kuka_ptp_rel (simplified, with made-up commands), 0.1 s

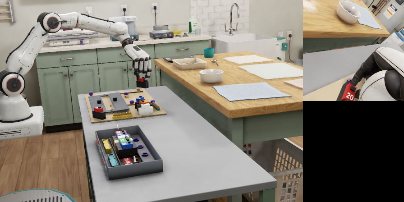R joints -22 34 73 -62 81 67, 746 138 143, 0 0 -100, 58 -82 0, 23, tips 21 34 177, 22 92 178, 10 64 89, -15 60 80, -31 59 73. Torso joints 405. Base. Camera 334 -1938 605, 21 94 -27, 97 -23 -5

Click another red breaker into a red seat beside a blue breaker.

PTP_REL {A1 0.05, A2 -0.04, A3 0.05, A4 0.05, A5 -0.06, A6 -0.01}
GRIP(7.4)
SET_base({forward 0.0, left -5.7, turn_left 0.01})
